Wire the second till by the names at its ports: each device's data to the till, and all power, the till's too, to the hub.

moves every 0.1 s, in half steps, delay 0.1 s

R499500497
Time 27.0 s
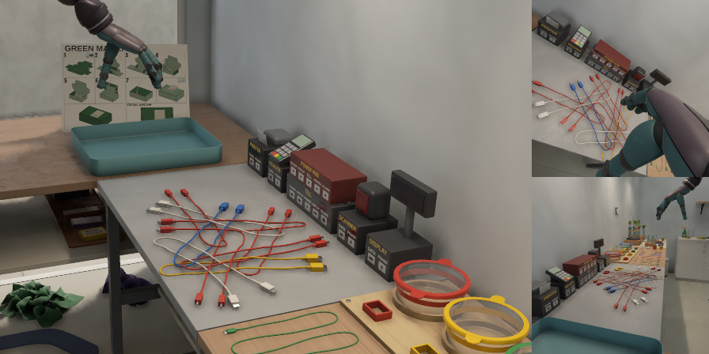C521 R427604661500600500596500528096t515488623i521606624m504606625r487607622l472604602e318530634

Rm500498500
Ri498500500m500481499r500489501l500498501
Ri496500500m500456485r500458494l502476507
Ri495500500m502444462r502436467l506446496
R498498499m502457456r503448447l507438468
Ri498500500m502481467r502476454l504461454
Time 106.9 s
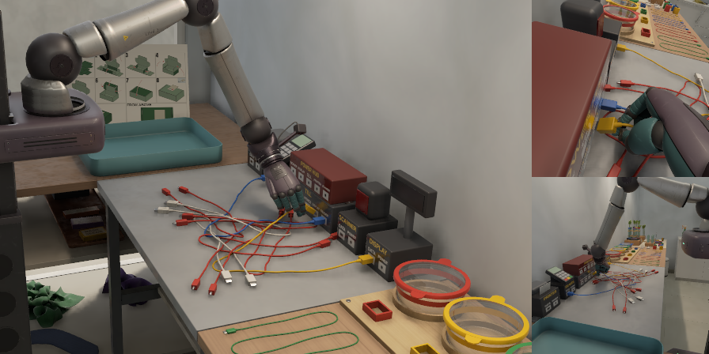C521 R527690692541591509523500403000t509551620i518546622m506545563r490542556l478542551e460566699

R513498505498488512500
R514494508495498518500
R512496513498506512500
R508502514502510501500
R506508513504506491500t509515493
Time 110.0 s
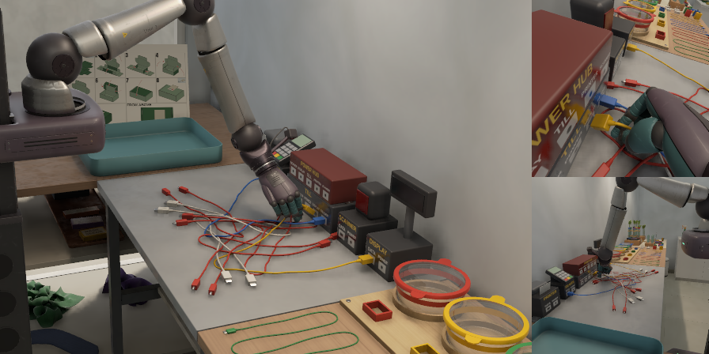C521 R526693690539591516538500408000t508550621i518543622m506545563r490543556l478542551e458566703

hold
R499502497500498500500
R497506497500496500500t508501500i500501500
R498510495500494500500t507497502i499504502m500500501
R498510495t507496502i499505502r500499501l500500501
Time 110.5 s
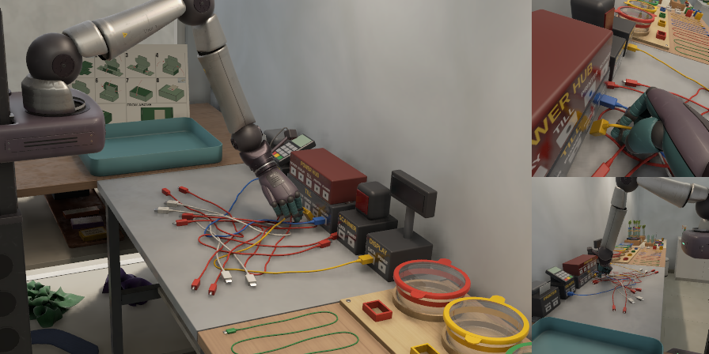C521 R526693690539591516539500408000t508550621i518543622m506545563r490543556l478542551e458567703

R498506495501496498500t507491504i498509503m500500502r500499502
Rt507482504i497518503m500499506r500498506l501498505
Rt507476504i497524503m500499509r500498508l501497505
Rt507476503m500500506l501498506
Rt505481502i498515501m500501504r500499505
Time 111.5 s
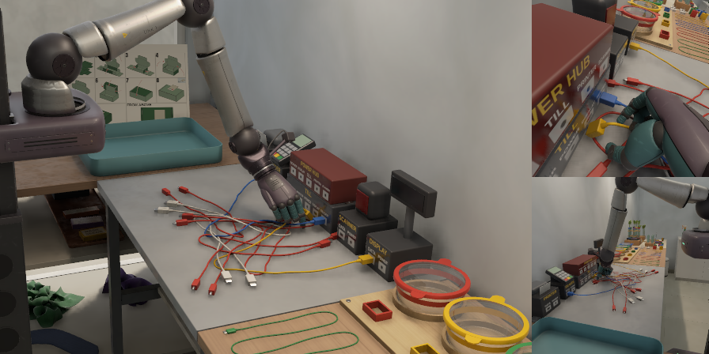C521 R525694690539591517541500409021t516521624i515569625m506544573r490540566l479539559e457568705

Rt500503500i501497499
Rt500507500i501494499m500500498r500500498l500500498
Ri500495499m500500497r500500497
Ri500496499m500500497r500500497l501500497
Rt499499500i499505501m500500502r500500502l501500502
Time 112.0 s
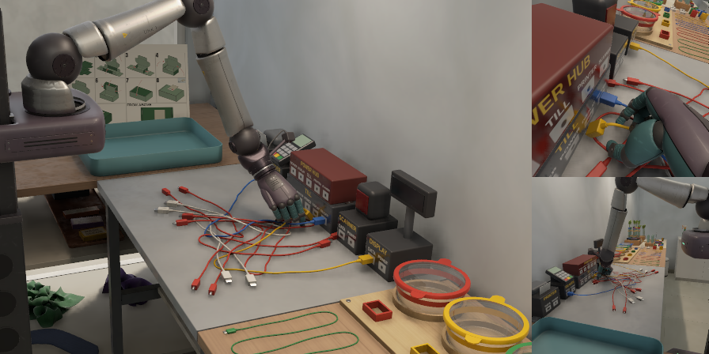C521 R525694690539590517541500409013t516526624i516564624m506543571r490540564l478539558e457568705

Rm500500502r500500502l500500502
Rt499497500l500500502
Rt499497500m500500501r500500501l500500501
Rt499497501
R500498500t499498501
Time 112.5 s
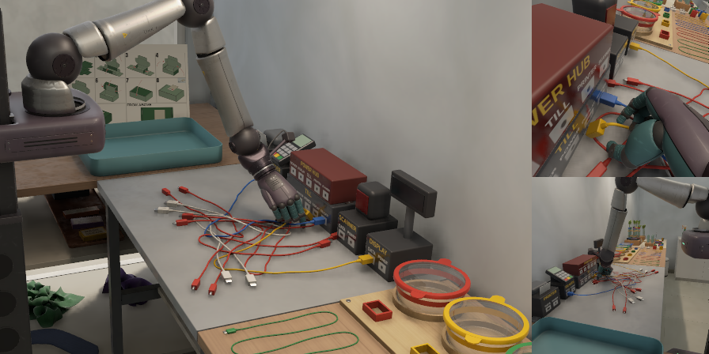C521 R525694690539590517541499409017t515524624i515569625m507543573r490540566l479539559e457568705

R500496500500496500500t499499501
R501494503500492500500
R503492503500488500500
R503490503500488500500t500501500
R503488503500488500500
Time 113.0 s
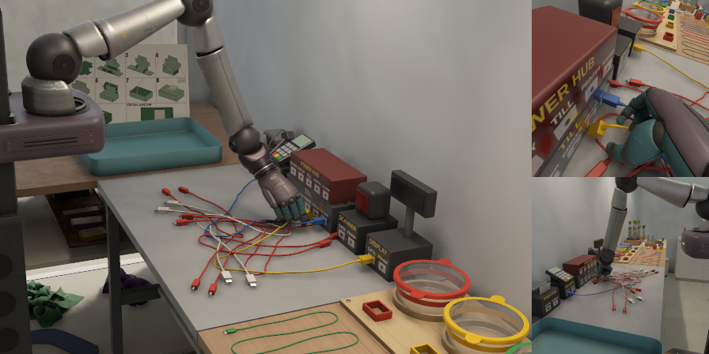C521 R526694690538591519545499411018t515523625i515570625m507543574r490540566l479539560e457567705

R503488503502488501500
R504488506500486500500
R508490507500488500500
R512490509500490500500
R518490509500492500500
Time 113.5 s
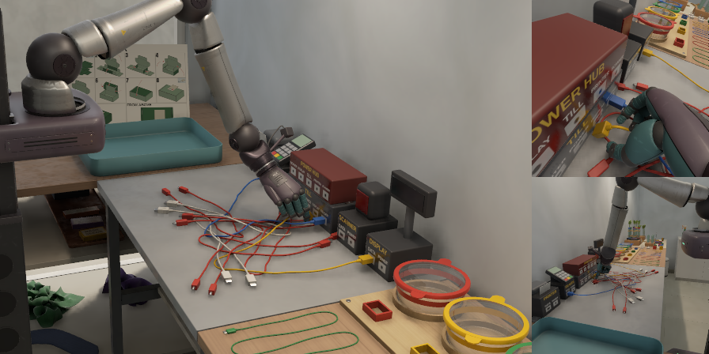C521 R527691692536591522553500415018t515524625i515570625m507543574r490540566l479539560e456566705

R520490510500494500500
R518490509
R510494506500498500500
hold
hold
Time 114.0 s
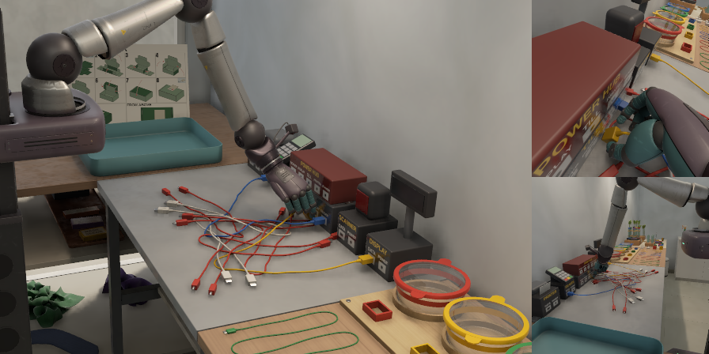C521 R530690694535591523556500417018t515524625i515570625m507543574r490540566l479539560e456565705

hold
R497496501t500501500i500499500
R496494505t500503500
R496494505502498501500t501507499i501494499r500500499l500500499
Rt500502500i500499500r499500500l501500500
Ri500499500r499500500l501500500
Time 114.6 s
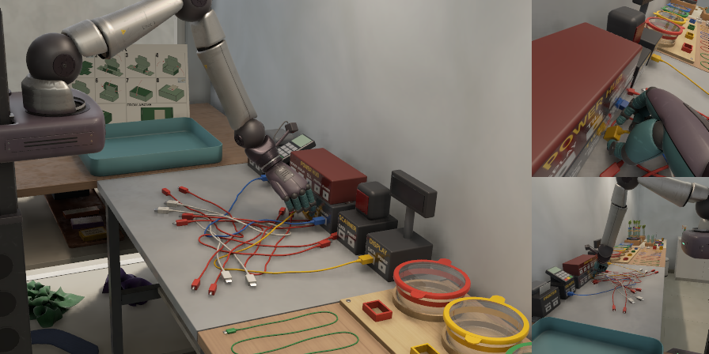C521 R530689695535591524557500418012t515528625i516567625m507543574r490540566l479539559e456565705

Rt500498500r500500501l500500501
hold
Rt500506500i500495500
Rt500506500
Ri500495500
Rt500502499i500499499
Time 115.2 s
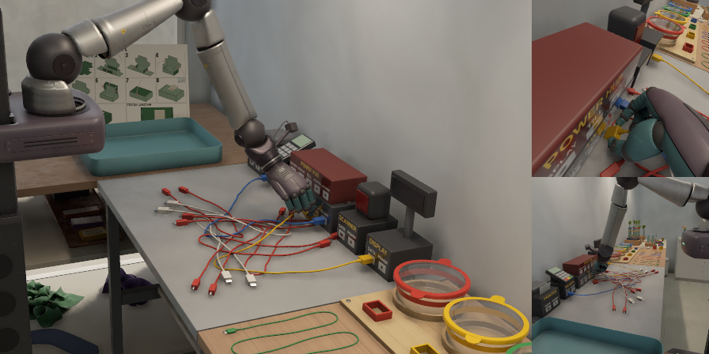C521 R530689695534591524557500418008t515531625i515564626m507543574r490540567l479539560e456564705

Rt500506498i500494498r500500499l500500499
Rt501510497i501490497m500500497r500500497l501500497
Rt501511497i502489497
Rm500500497r500500497
Rt501511497m500500497r500500497l501500497
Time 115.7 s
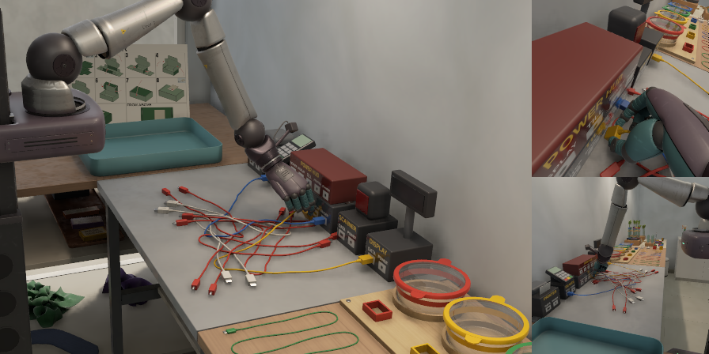C521 R530689695534591524557500418007t515532624i516563625m507543571r490540564l479539558e456564705

Rm500500497r500500497
Rm500500497r500500497
Rm500500497r500500497l500500498
hold
Rm500500497r500501497l500500498
R499500497
R496504494500502500500
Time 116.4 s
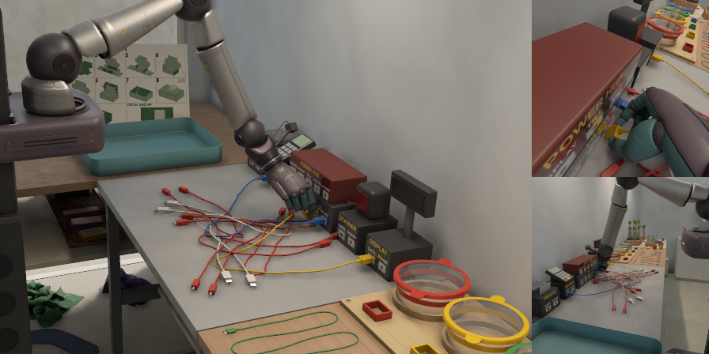C521 R530689695534591524557500418007t515532624i516563625m507544565r490540558l479539553e456564705

R491508490500504500500i501490497m500501498r499501498l500501499
R488512487501506498500
R486514486501506498500
R489516485500506500500r500502499l500501499
R491514486500508500500
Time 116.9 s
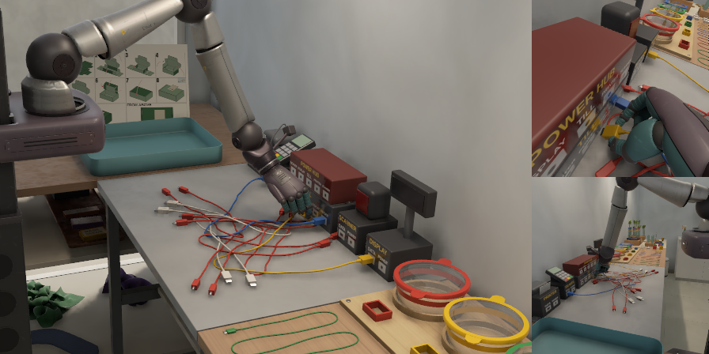C521 R528691694536590523554500416007t515532624i516563625m507545563r490541556l479540552e456566705

R492514488500508500500
R494512489500508500500
R494510489500508500500
R495508490500508500500
R496506494
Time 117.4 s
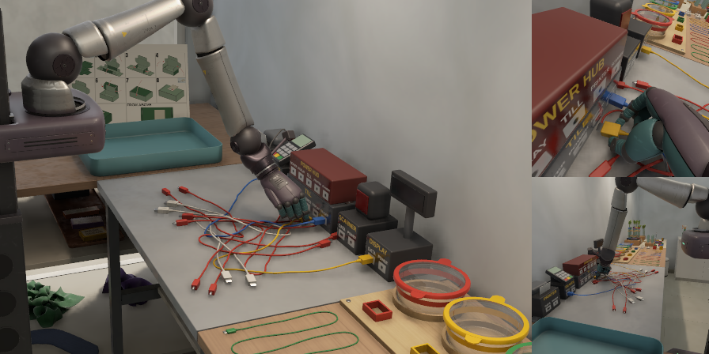C521 R527694691537590521550500413007t515532624i516563625m507545563r490543556l478541551e457568705

hold
hold
hold
hold
hold
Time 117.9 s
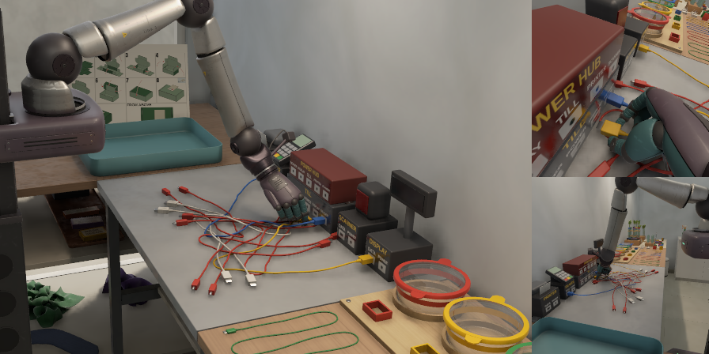C521 R527694691537590520548500412007t516532624i516563625m507545563r490543556l478541551e457568705

hold
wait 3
R495494496500504500500t500513496i502488497l500501500
R491488496500508500500t500516495i502485495
R488482493500512500500t500517495i502484495
R486478492500514500500
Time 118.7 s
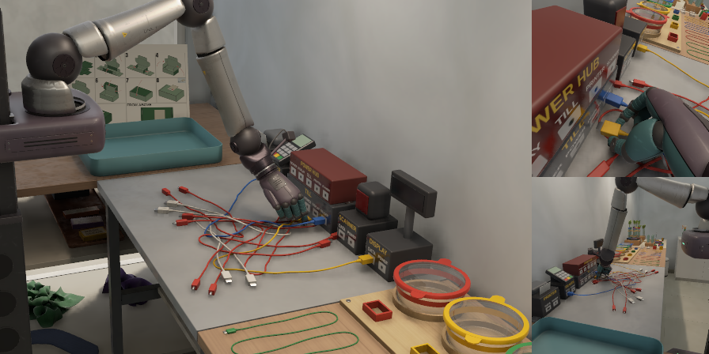C521 R526694691538591520546500411007t516532624i516563625m507545563r490543556l478542551e457568705

R486478492500514500500
R485480494500514500500
R491486496
hold
hold
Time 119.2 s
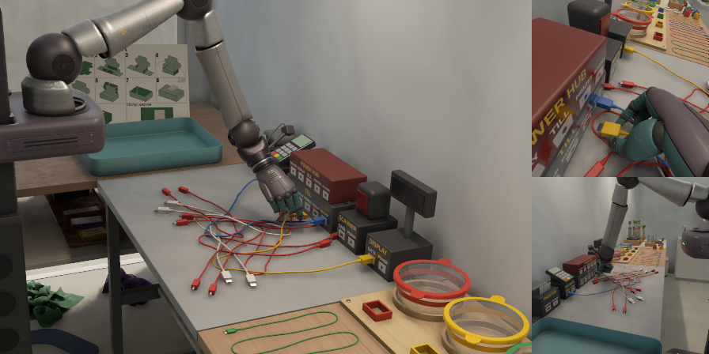C521 R524690690540590516538500407006t515532624i515563625m507545563r490543556l478542551e457563703

Re499502504
hold
hold
hold
hold
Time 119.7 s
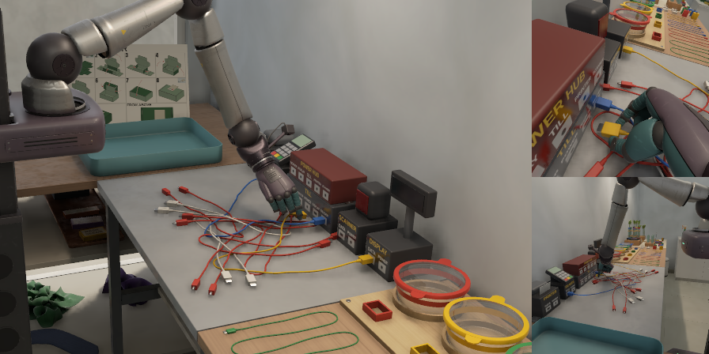C521 R524690690539591516537500407006t515532624i515563625m507545563r490543556l478542551e456563704

R501500498501502496500
R503502499504504491500
R504504501505504487500
R503504503506504485500
R503504503506504483500
R504504501506504483500
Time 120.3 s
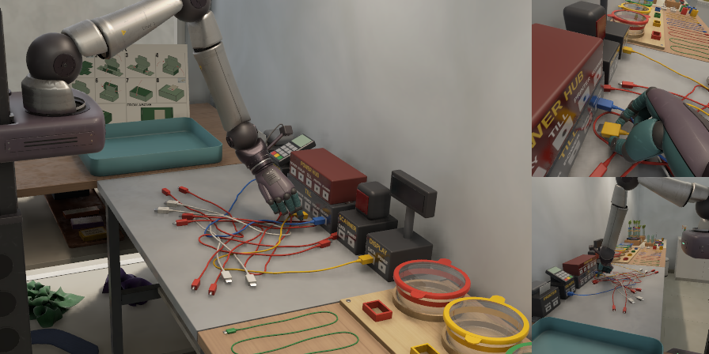C521 R525690690545588517535500406006t515532624i515563625m507545563r490543556l478542551e455566707

R504506501506506483500
R506504500506506483500e488526525
R507504503506504485500
R511504504505504487500
R515502506
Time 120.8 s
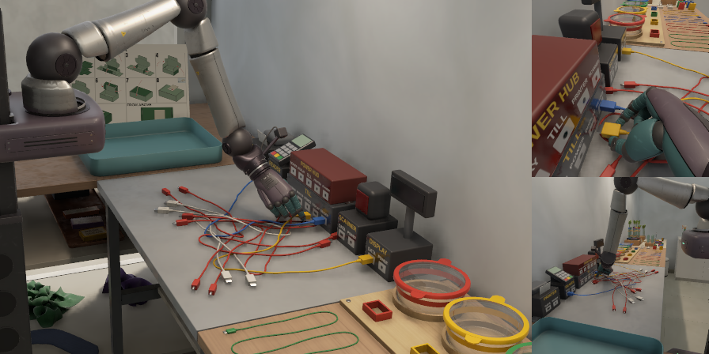C521 R526691691556581519532500405006t515532624i515563625m507545563r490543556l478542551e453570712

R515500506
R510500502
R506498500t503517494
hold
hold
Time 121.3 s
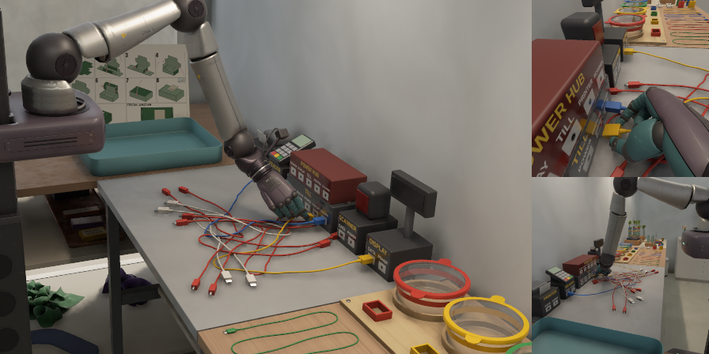C521 R529692692559579519531500405006t514533624i515563625m507545563r490543556l478542551e453572712

hold
hold
hold
hold
R491498495
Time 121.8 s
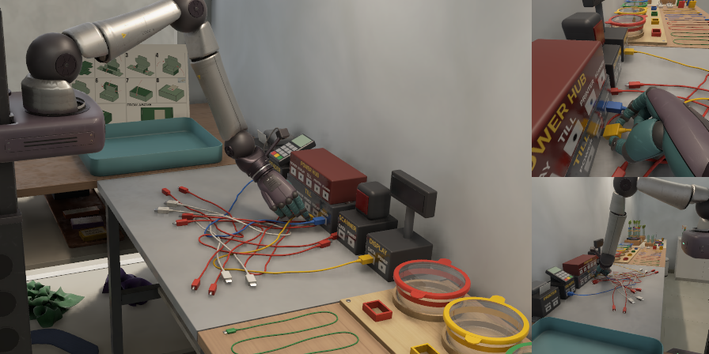C521 R529691692559579519531500405006t515533624i515563625m507545563r490543556l478542551e453572712

R482498491499500502500
R478496490498498506500
R480494490495496513500
R487492491495494518500
R492492493495494519500
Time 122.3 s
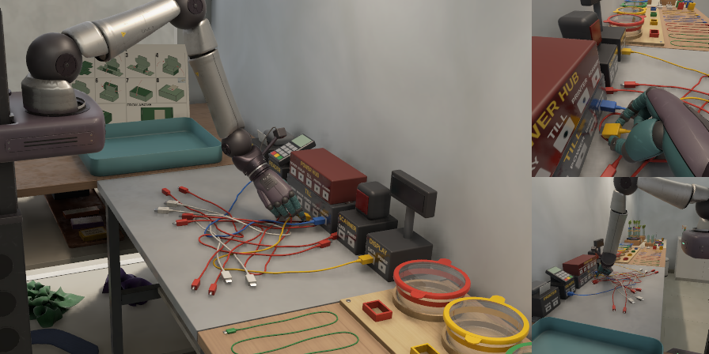C521 R526691691555581518532500405006t516533624i515563625m507545563r490543556l478542551e452571712

R492492493494494521500
R492492493492494521500
R493490495493494519500
R493492495494496515500
hold
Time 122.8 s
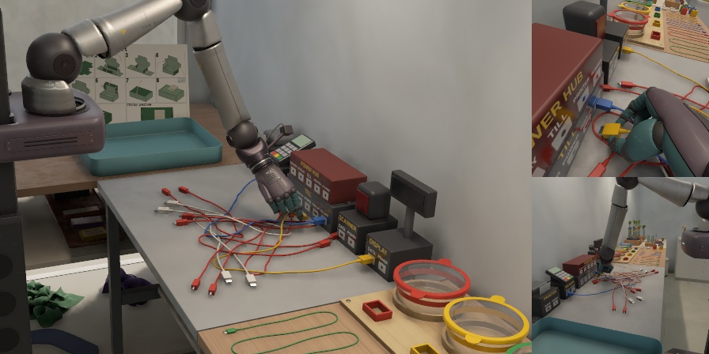C521 R524690690542589516536500407006t516533624i515563625m507545563r490543556l478542551e455565706

hold
R499498497499498502500
hold
hold
hold
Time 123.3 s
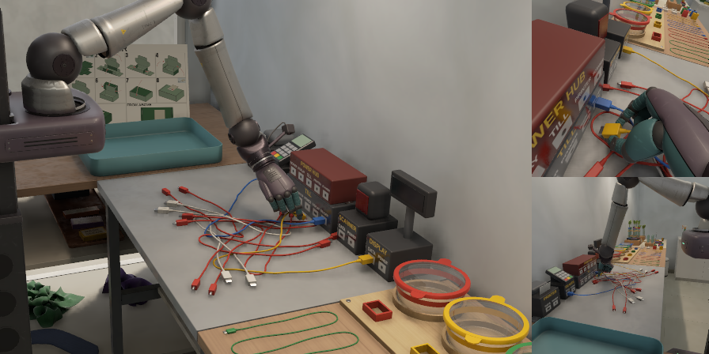C521 R524689689539591516537500407006t516533624i515563625m507545563r490543556l478542551e456563704

hold
R498500499t500516495i503483494
hold
hold
hold
R499498497
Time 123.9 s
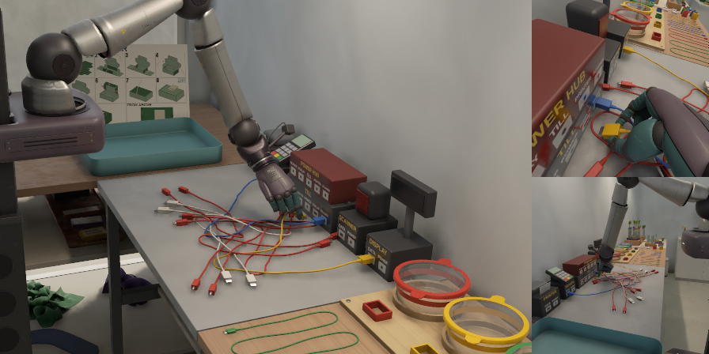C521 R524689690539591516537500407006t515532624i515563625m507545563r490543556l478542551e456563704

hold
hold
hold
hold
hold
hold
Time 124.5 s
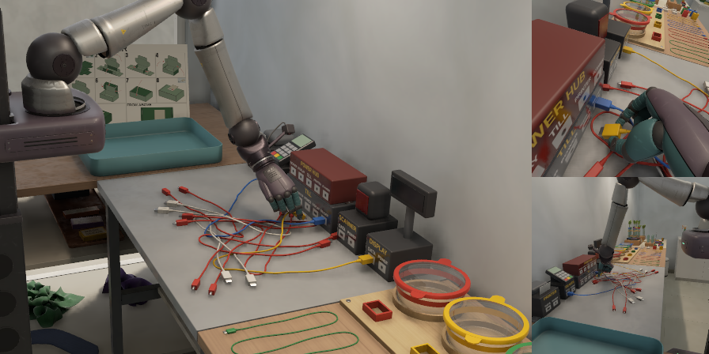C521 R524689690539591516537500407007t515532624i515563625m507545563r490543556l478542551e456563704

hold
hold
hold
hold
hold
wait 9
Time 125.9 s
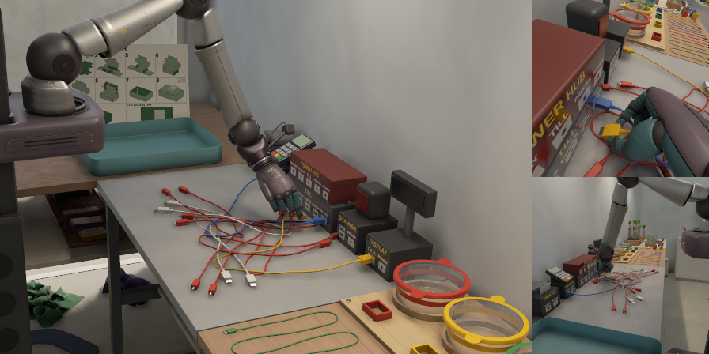C521 R524689690539591516537500407007t515532624i515563625m507545563r490543556l478542551e456563704

hold
hold
hold
hold
Rt502518494
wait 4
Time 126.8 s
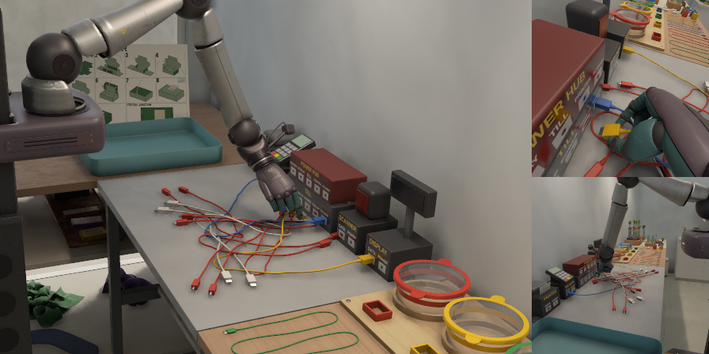C521 R524689690539591516537500407007t516532624i515563625m507545563r490543556l478542551e456563704

hold
hold
hold
hold
hold
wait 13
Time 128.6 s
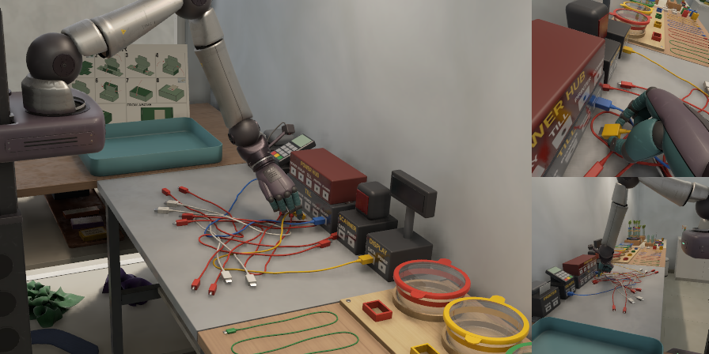C521 R524689690539591516537500407007t516532624i515563625m507545563r490543556l478542551e456563704

hold
hold
hold
hold
hold
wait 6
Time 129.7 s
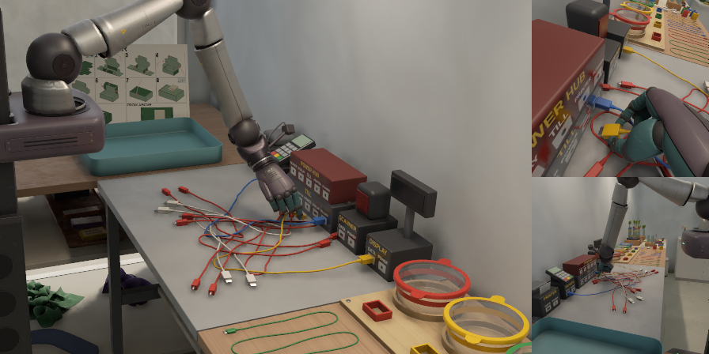C521 R524689690539591516537500407007t516532624i515563625m507545563r490543556l478542551e456563704

hold
hold
hold
hold
hold
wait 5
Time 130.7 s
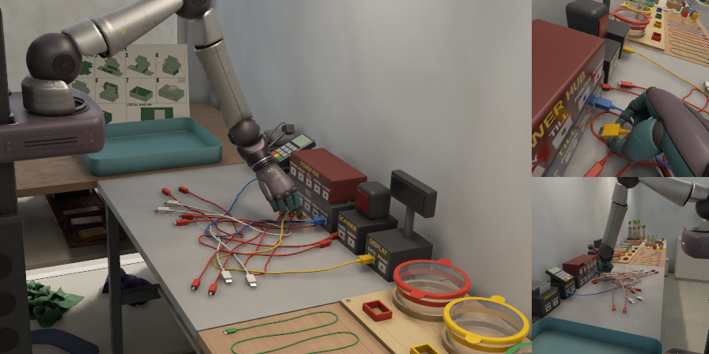C521 R524689690539591516537500407007t516532624i515563625m507545563r490543556l478542551e456563704

R501506496500498500500t500516495i502486496
R502512494500494500500t500514495i502487496
R503518493500492500500i502488497
R503518493500490500500t501513496i502488497e499524515
R504518495502490501500t501512497i502489497
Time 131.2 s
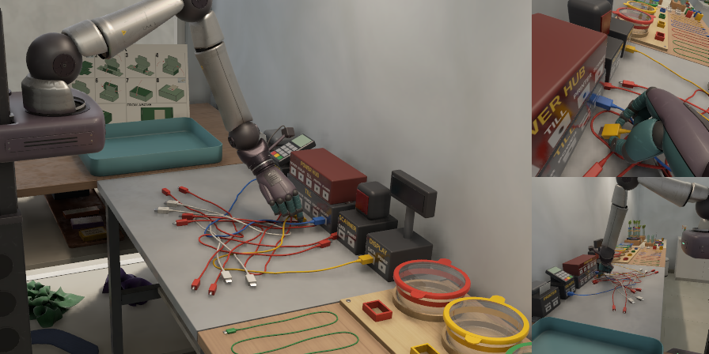C521 R524692689539591517540500408006t515533624i515563625m507545563r490543556l478542551e456565704

R504518495500492500500t500508498i501491498
R501512496500494500500t500503499i500497499
Rt500499500i500501500
R499502497t500497500i500503500
Rt500496500i500505500
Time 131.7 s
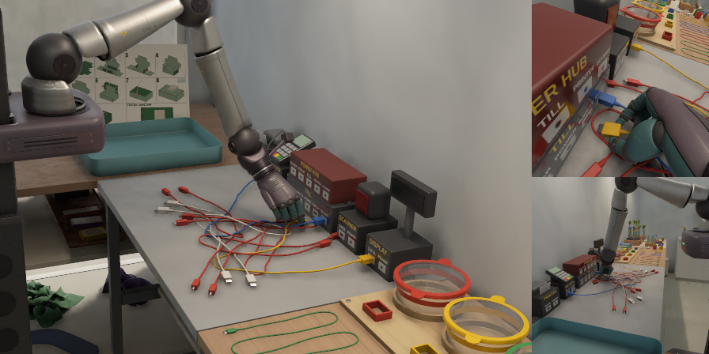C521 R525694689538591518544500410009t515531624i516565626m507545563r490543556l478542551e456568707

hold
Rt500496500
Rt499496500i500502500
Ri500502500
Rt499497500
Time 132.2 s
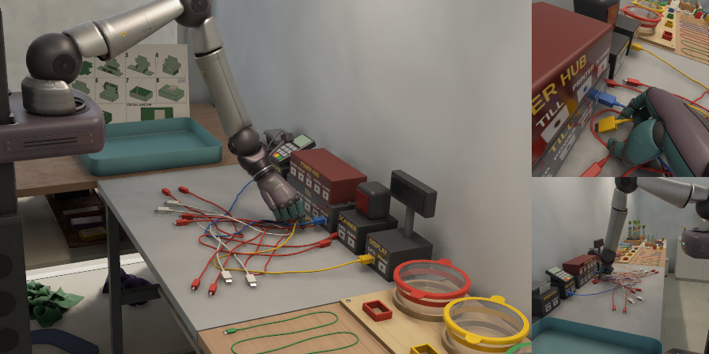C521 R525694688538591518544500410013t516528624i516568625m507545563r490543556l478542551e456568707

Rt499497500i500502500
hold
hold
Rt500500501i500499500m499499511r500497510l501497509
Rt500504500i500495499m499499509r500497508l501498507
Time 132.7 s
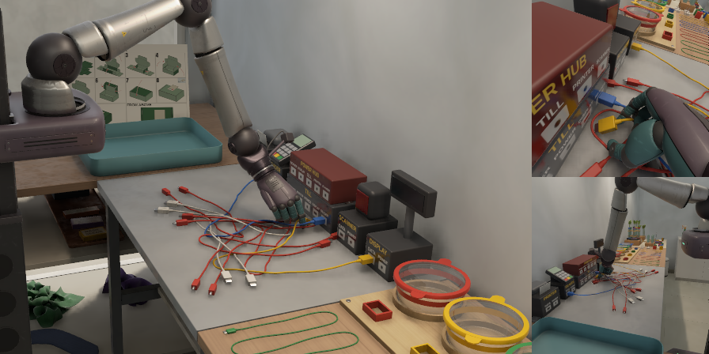C521 R525694689538591518544500410015t515527624i516569625m507545563r490543556l478542551e456568707

R500498496502498501500t500503500i500496499m500500505r500499505l501499504
R502496494501496498500t500504499i500495499m500501498r500501498l500501498
R503494493501494498500t499497501i499502501m500500502r500500502l500500502
R502492494501492498500i499504501r500499503l500499503
R501490492500490500500m500499504l501499503
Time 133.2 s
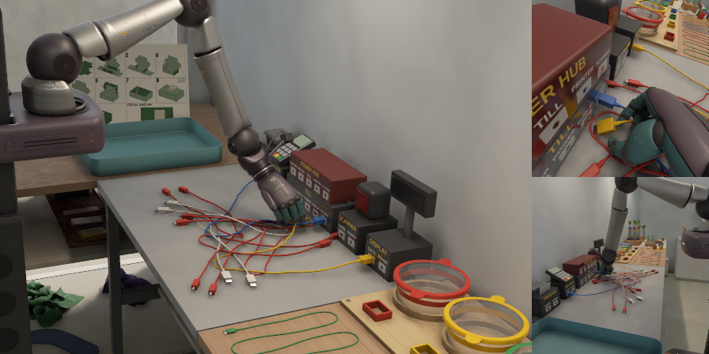C521 R525694688537591520547500411011t515528624i515566625m506543571r490541563l478540557e456568707

R501490492500490500500t500498500m500500502r500500502
R503490493500490500500
Ri500503501m500501501
hold
hold
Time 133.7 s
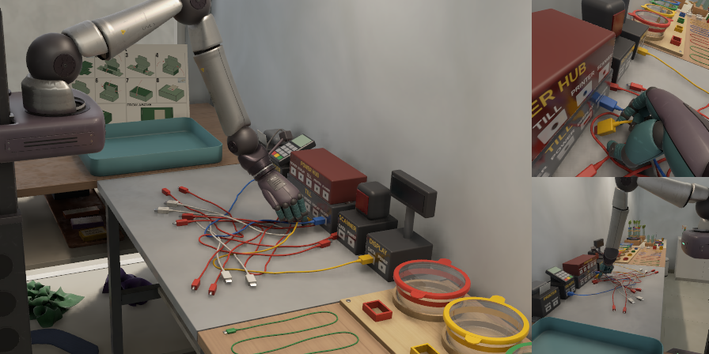C521 R525693687536591522552500415015t515525624i515568625m506543574r490540566l479539559e455567707

hold
R501498498500498500500
R504496500500496500500
R506494500500494500500i500503500
R508494501500492500500
R508494501500492500500
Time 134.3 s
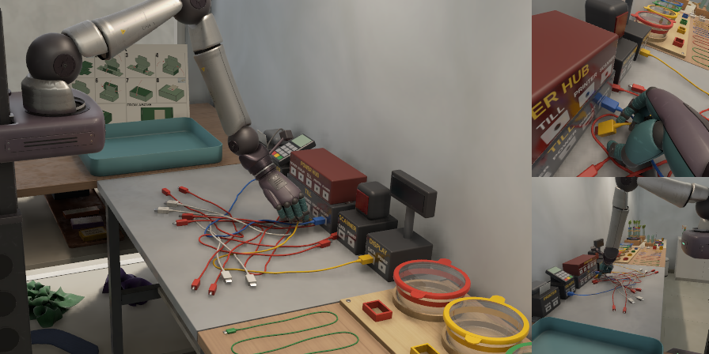C521 R526692688535591523554500416016t515525624i515568626m506544574r490540566l479539559e456567706

R508496501500492500500
R507494503500492500500i500501500
R507496503500492500500
R508496501500492500500
R506496500500492500500
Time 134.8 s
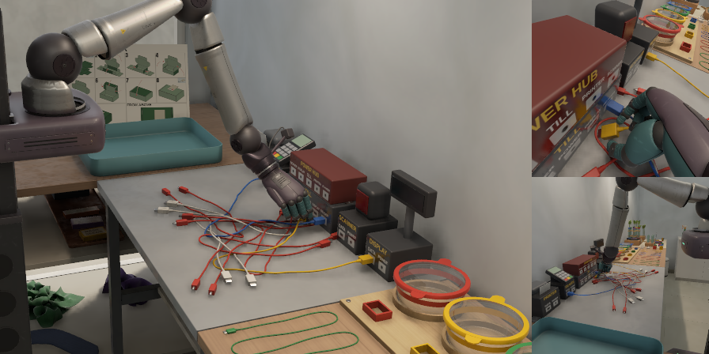C521 R528691689534591525559500419016t515525624i515569625m506544574r490540566l479539559e456566705

R506496502
Ri500502500
hold
hold
R502496505501500498500
R502496507501502498500
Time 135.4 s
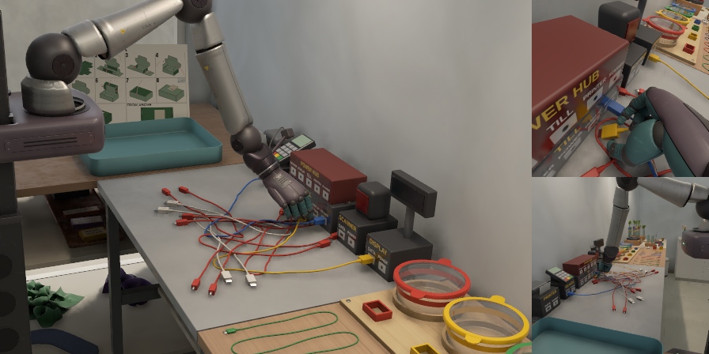C521 R528691689533591525561500420016t515525624i515568625m506544574r490540566l479539559e457566704

R500496511501504498500
R499498513501504498500
R499498515501504498500
R496500511501504498500i501500500
R496500509501506498500
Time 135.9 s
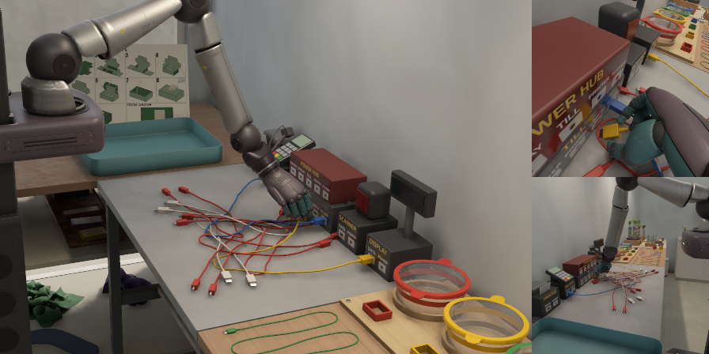C521 R528691690535591524558500419016t515525624i515570625m506544574r490540566l479539559e455566706

R495500509i500499500
hold
R496500500
Ri500499500
hold
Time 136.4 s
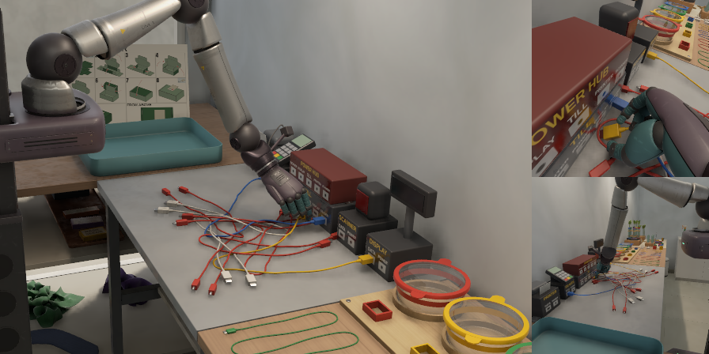C521 R528691692536590524556499417016t515525624i515569625m506544574r490540566l479539559e454566708

hold
hold
hold
R499498497502498501500
R499498497502496501500
R499498497501494503500
